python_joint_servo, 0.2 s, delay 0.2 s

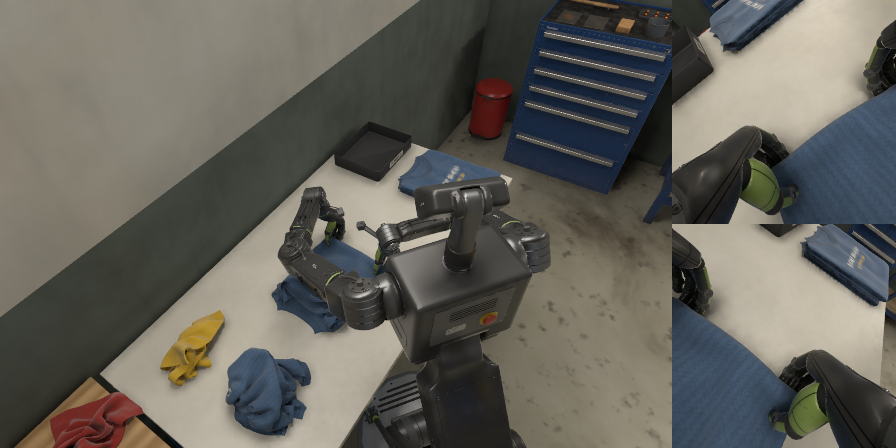R joints 62 12 -89 104 46 -99 144, 386 34 27, -11 37 -92, 60 -72 -36, 39, tips 15 21 124, 21 74 125, 4 75 125, -13 72 122, -27 75 109. L joints 68 21 -73 53 82 -75 -30, 562 142 27, -30 25 -92, -44 82 37, 36, tips 15 -22 124, 21 -73 126, 4 -74 125, -13 -72 122, -27 -73 110. Torso joints 435. Base. Camera -515 425 1294, 66 -18 -73, -32 -94 -6
right.servo_j([1.082, 0.210, -1.557, 1.807, 0.806, -1.734, 2.515])
right.gripper.move(0.039)
right.move_thumb(0.015, 0.021, 0.124)
right.move_index(0.021, 0.074, 0.125)
right.move_middle(0.004, 0.075, 0.125)
right.move_ring(-0.013, 0.072, 0.122)
right.move_little(-0.027, 0.075, 0.109)
left.servo_j([1.179, 0.361, -1.274, 0.918, 1.437, -1.301, -0.531])
left.gripper.move(0.036)
left.move_thumb(0.015, -0.022, 0.124)
left.move_index(0.021, -0.073, 0.126)
left.move_middle(0.004, -0.074, 0.125)
left.move_ring(-0.013, -0.072, 0.122)
left.move_little(-0.027, -0.073, 0.110)
torso.move(0.435)
base.move(0.000, 0.000, 0.000)

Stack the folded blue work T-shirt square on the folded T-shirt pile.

right.servo_j([1.078, 0.196, -1.557, 1.790, 0.811, -1.737, 2.512])
right.gripper.move(0.010)
right.move_thumb(0.016, 0.040, 0.120)
right.move_index(0.021, 0.063, 0.124)
right.move_middle(0.005, 0.067, 0.124)
right.move_ring(-0.013, 0.067, 0.122)
right.move_little(-0.028, 0.069, 0.109)
left.servo_j([1.174, 0.373, -1.273, 0.934, 1.436, -1.300, -0.527])
left.gripper.move(0.000)
left.move_thumb(0.017, -0.041, 0.120)
left.move_index(0.020, -0.060, 0.123)
left.move_middle(0.004, -0.065, 0.124)
left.move_ring(-0.013, -0.064, 0.122)
left.move_little(-0.027, -0.066, 0.110)
